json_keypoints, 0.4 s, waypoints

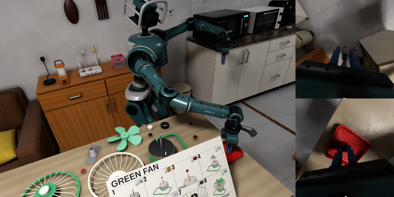R 532 -492 28, 0 0 -100, -5 -100 0, 17. L 549 237 196, 0 0 -100, 1 -100 0, 29. Base. Camera 363 -1224 759, -24 82 -52, 97 23 -9
{"right": {"points": [531.5, -492.5, 148.3, 532.7, -474.1, 28.3, 531.0, -510.7, 28.2]}, "left": {"points": [548.9, 237.0, 315.9, 548.8, 213.1, 195.8, 548.4, 261.6, 196.0]}, "base": [0.0, 0.0, 0.000]}

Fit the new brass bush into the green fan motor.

{"right": {"points": [530.9, -492.6, 144.8, 532.7, -468.9, 24.8, 530.5, -516.5, 24.8]}, "left": {"points": [548.8, 237.2, 315.8, 549.1, 213.3, 195.7, 548.2, 261.8, 195.9]}, "base": [-0.6, -0.1, 0.000]}
